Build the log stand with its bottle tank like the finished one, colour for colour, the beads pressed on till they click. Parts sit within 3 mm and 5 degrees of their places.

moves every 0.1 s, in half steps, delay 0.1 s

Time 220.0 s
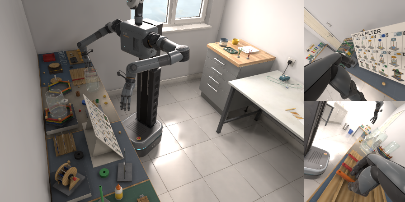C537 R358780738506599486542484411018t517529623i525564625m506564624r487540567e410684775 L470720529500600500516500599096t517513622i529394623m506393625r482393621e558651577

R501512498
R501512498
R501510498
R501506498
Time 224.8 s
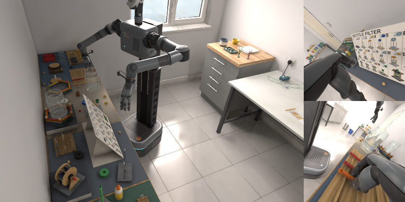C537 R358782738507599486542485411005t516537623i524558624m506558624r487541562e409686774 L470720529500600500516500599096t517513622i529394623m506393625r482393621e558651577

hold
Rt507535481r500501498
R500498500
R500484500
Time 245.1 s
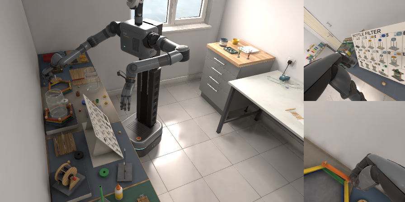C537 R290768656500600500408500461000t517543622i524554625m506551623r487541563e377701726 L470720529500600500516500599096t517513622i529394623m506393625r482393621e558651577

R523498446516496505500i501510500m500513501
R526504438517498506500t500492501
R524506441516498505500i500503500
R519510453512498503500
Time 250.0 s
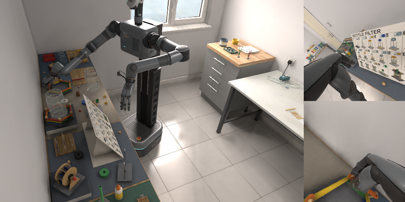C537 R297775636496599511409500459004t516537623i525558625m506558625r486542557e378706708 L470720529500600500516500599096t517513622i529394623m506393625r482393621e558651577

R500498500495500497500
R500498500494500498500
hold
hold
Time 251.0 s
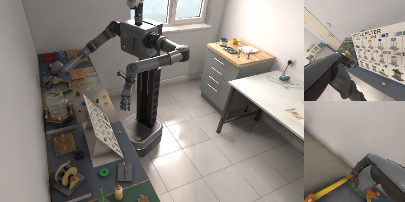C537 R297775636498600506409500459004t516537623i525558625m506557625r486543556e378706710 L470720529500600500516500599096t517513622i529394623m506393625r482393621e558651577

R499500502497500498500
R499500502492500497500
R501500503489500495500
R501500503487500494500
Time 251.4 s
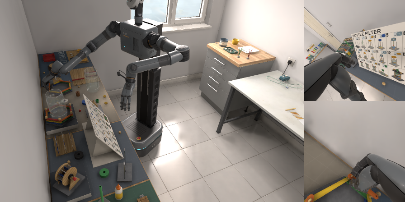C537 R297775636499600502409500459004t517537623i525558625m506557625r486543556e378706711 L470720529500600500516500599096t517513622i529394623m506393625r482393621e558651577

R498500503489500495500
R499500502492500497500
hold
hold
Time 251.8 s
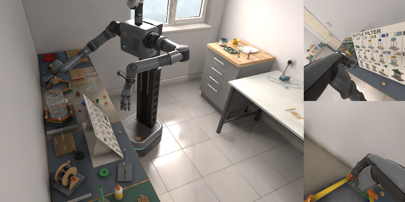C537 R297775636502600495409500458004t517537623i525558625m506557625r486543556e378706713 L470720529500600500516500599096t517513622i529394623m506393625r482393621e558651577

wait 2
R500502500
R500504500
R502508501
R502510501
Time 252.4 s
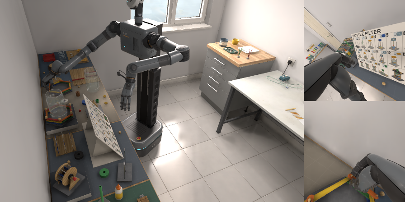C537 R297776636502600495409500459004t517537623i525558625m506557625r486543556e378706713 L470720529500600500516500599096t517513622i529394623m506393625r482393621e558651577

R500510500
R500508500
R502508501
hold
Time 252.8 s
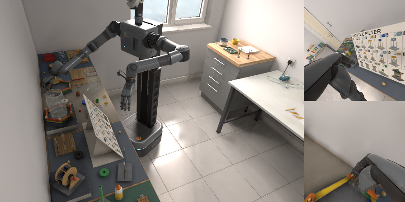C537 R297777636502600495409499458004t517537623i525558625m506557625r486543556e378706712 L470720529500600500516500599096t517513622i529394623m506393625r482393621e558651577

R500500500500500500500
hold
R499502502
hold
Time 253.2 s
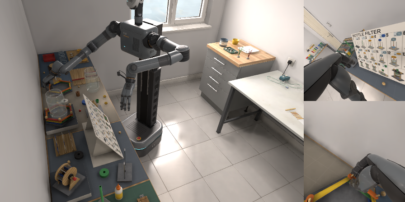C537 R297777636502600495409499459004t517537623i525558625m506557625r486543556e379706712 L470720529500600500516500599096t517513622i529394623m506393625r482393621e558651577

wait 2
Rt504526488i499485494m500487493
R502500501t501508498i500496499m500496499
Rt500499500i500501500m500501500
Rt500499500i500502500m500501500
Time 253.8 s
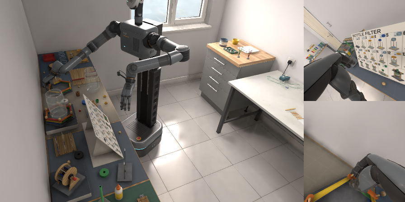C537 R297777636502600495409499458006t516536624i525559625m506558625r486543556e379706712 L470720529500600500516500599096t517513622i529394623m506393625r482393621e558651577

Rt500499500i500502500m500502500
Rt500499500i500502500m500502500
Rt500494499i501506499m500506499r500499502
Rt500493499i501507499r500499505
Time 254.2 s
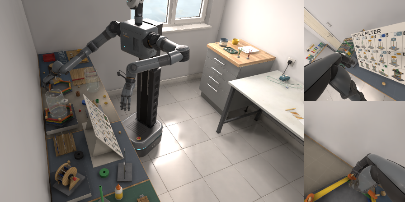C537 R297777636502600495409499458010t516534624i525561625m506561625r486543556e379706713 L470720529500600500516500599096t517513622i529394623m506393625r482393621e558651577

Rt500495500i500504500m500503500r500499505
Ri500500501r500499506
Rr500499505
Ri500498500r500499504
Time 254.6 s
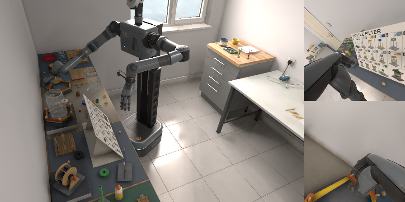C537 R297777636502600495409499458022t516528624i525567625m506565625r487541562e379707713 L470720529500600500516500599096t517513622i529394623m506393625r482393621e558651577

R500496500
R500484500r500500501
R501466503
R509448513500490500500
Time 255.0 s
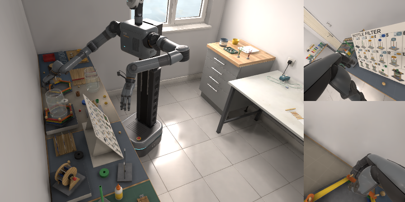C537 R297775636502600495409499458021t516528624i525565625m506565625r487540566e378706713 L470720529500600500516500599096t517513622i529394623m506393625r482393621e558651577

R519442526500480500500
R528460537500472500500
R534482543500466500500
R536496544502464501500
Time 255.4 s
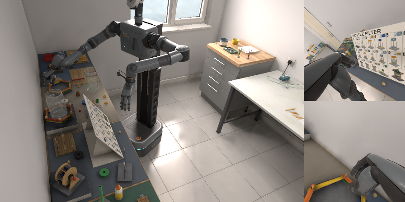C537 R301765641502600495415499447021t516528624i525565625m506565625r487540566e377702725 L470720529500600500516500599096t517513622i529394623m506393625r482393621e558651577

R534500543502464501500
R534500543500462500500
R536500544500462500500
R536500544500464500500
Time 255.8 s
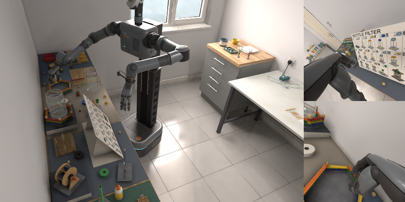C537 R309765651502600496433499426021t516528624i525565625m506565625r487540566e378695739 L470720529500600500516500599096t517513622i529394623m506393625r482393621e558651577

R536500544500464500500
R536500544502464501500
R536500544502464501500
R535500546503464499500
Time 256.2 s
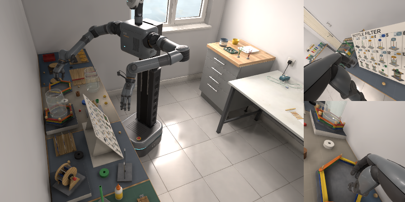C537 R317765661502600497455498411021t516528624i525565625m506565625r487540566e378684748 L470720529500600500516500599096t517513622i529394623m506393625r482393621e558651577

R535500546503464499500
R536500544500464500500
R536500544500462500500
R536500544502462501500
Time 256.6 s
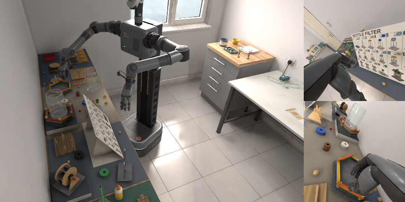C537 R324765670502600498481499402021t516528624i525565625m506565625r487540566e380677754 L470720529500600500516500599096t517513622i529394623m506393625r482393621e558651577

R536500544503464499500e512490518
R535500546503464499500e512490518
R535500546502464501500e512496515
R536502547500464500500e514496516
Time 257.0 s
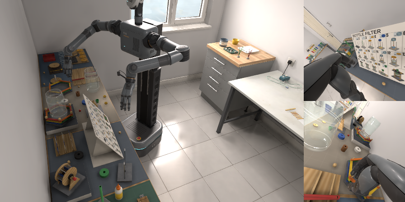C537 R332764680501600499508499400021t516528624i525565625m506565625r487540566e383675758 L470720529500600500516500599096t517513622i529394623m506393625r482393621e558651577

R535506546500464500500
R534518543503466499500
R528528537503470499500
R518542524502480501500
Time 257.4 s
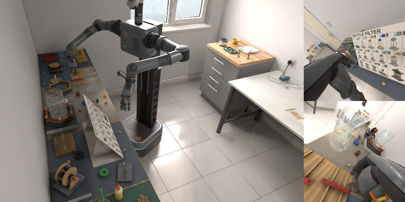C537 R340766690501600500535499406021t516528624i525565625m506565625r487540566e386675762 L470720530500600500516500599096t517513622i529394623m506393625r482393621e558651577

R511550512500490500500
R504544505
R501534503
R500518500
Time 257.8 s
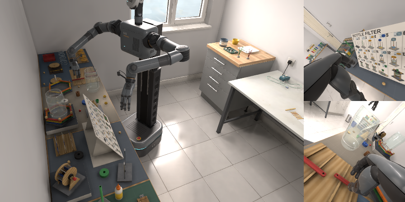C537 R343776694501600500544499410021t516528624i525565625m506565625r487540566e387681760 L470720529500600500516500599096t517513622i529394623m506393625r482393621e558651577

R500504500502500501500
hold
hold
R500502500
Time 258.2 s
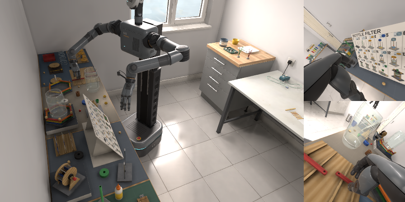C537 R343778694500600500544500410021t516528624i525565625m506565625r487540566e387683760 L470720529500600500516500599096t517513622i529394623m506393625r482393621e558651577

R499504502
R501508503
R501510503
R502510501
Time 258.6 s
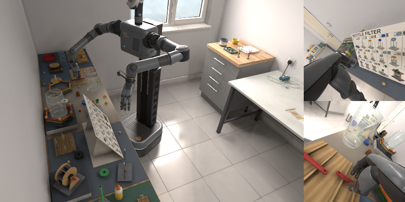C537 R342779694500600500544500410021t516528624i525565625m506565625r487540566e387683759 L470720529500600500516500599096t517513622i529394623m506393625r482393621e558651577

R500510500
R500510500
R499510502
R500510500
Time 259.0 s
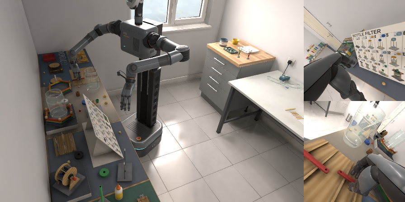C537 R343781694500600500544500410021t516528624i525565625m506565625r487540566e387685759 L470720529500600500516500599096t517513622i529394623m506393625r482393621e558651577

R500510500
R500510500
R500510500
R500508500
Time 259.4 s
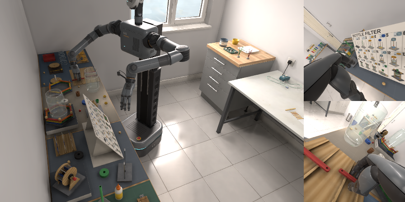C537 R343783694500600500544500410021t516528624i525565625m506565625r487540566e388687758 L470720529500600500516500599096t517513622i529394623m506393625r482393621e558651577

R500500500
hold
hold
hold
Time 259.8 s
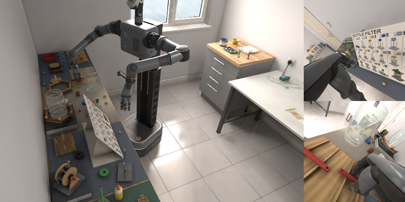C537 R343783694500600500544500410021t516528624i525565625m506565625r487540566e388687758 L470720529500600500516500599096t517513622i529394623m506393625r482393621e558651577

Rt500501500
hold
R502500501t500504500i500496500m500496500
Rt500505500i500495500m500494500
Rt500505500i499494500m500494500
Rt500505500i499494500m500494500
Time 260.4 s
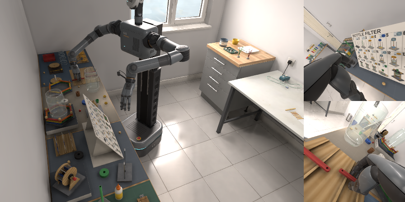C537 R343783694500600500544500410014t516531624i525562625m506562625r487540566e388687758 L470720529500600500516500599096t517513622i529394623m506393625r482393621e558651577

Rt500505500i499494500m500494500
Rt500502499i500498499m500499499
Rt502516494i499492497m500493496r500500499
Rt504530486i499486493m500487492r500500497
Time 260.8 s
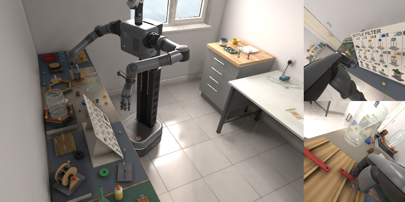C537 R343783694500600500544500410008t516533624i524558625m506557626r487540566e388687758 L470720529500600500516500599096t517513622i529394623m506393625r482393621e558651577

Rt506537481i498481491m500482490
Rt505535482r500500497
Rr500500497
Rr500500497
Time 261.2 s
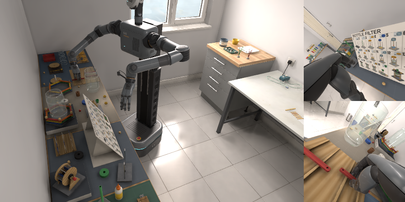C537 R343783694500600500544500410005t516536623i524557625m506557624r487540563e388687758 L470720529500600500516500599096t517513622i529394623m506393625r482393621e558651577

Rr500500497
hold
Rr500501497
R500496500
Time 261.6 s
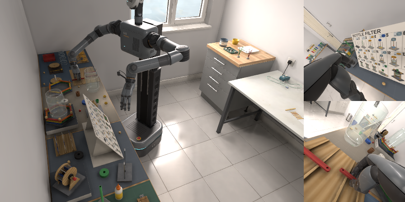C537 R343783694500600500544500410004t516537623i524557625m506557624r487541559e388687758 L470720529500600500516500599096t517513622i529394623m506393625r482393621e558651577

R500482500
R500460500i498480491r500501499
R499432494
R492416483500504500500
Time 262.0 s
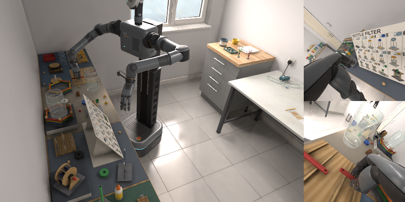C537 R343777694500600500544500410004t516537623i524557625m506557624r487542557e388684759 L469720529500600500516500599096t517513622i529394623m506393625r482393621e558651577

R478432453500512500500
R463460424500520500500e471496472
R455484407498524499500e464516456
R451496402498526499500
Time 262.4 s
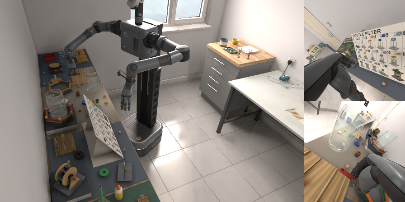C537 R337765682500600500534500406004t516537623i524557625m506557624r487542557e384678759 L470720530500600500516500599096t517513622i529394623m506393625r482393621e558651577

R452500405500526500500
R455498404499526502500
R456498402499526502500
R455500404499526502500
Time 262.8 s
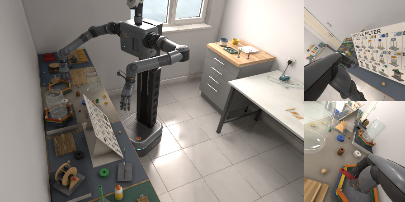C537 R327765661501600500515500401004t516537623i524557625m506557624r487542557e377685746 L470720529500600500516500599096t517513622i529394623m506393625r482393621e558651577

R453500403499526502500
R453502403500526500500
R455504407500524500500
R462510418499522502500
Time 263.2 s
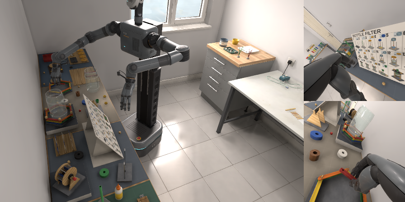C537 R316765640501600501496501400004t516537623i524557625m506557624r487542557e372692729 L470720529500600500516500599096t517513622i529394623m506393625r482393621e558651577

R476524449501514503500
R490532479501506503500
R499522497
R501508503
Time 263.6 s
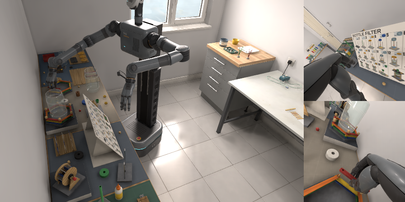C537 R312769630501600501487501401004t516537623i524557625m506557624r487542557e371696715 L470720529500600500516500599096t517513622i529394623m506393625r482393621e558651577

hold
hold
R500502504500502500500t507534483m500482490
R499502509
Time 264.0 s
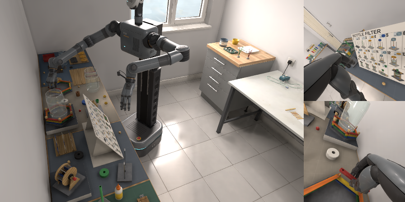C537 R312770630500600501487501401004t516537623i524557625m506557624r487542557e372696715 L470720529500600500516500599096t517513622i529394623m506393625r482393621e558651577

R499502509
hold
hold
hold
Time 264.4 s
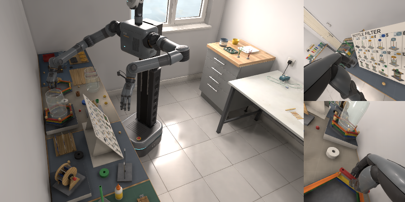C537 R311770632500600501486501401004t517536623i524557625m506557624r487542557e372696716 L470720530500600500516500599096t517513622i529394623m506393625r482393621e558651577

hold
hold
R501500498
hold
hold
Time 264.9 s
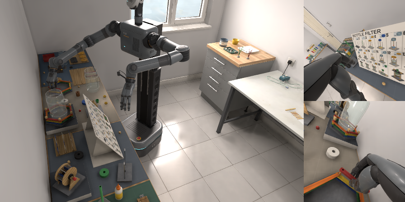C537 R312770632500600501487501401004t517536623i524557625m506557624r487542557e372696716 L470720529500600500516500599096t517513622i529394623m506393625r482393621e558651577

hold
R501502498500498500500
R499504497501496498500
R499504497501496498500
hold
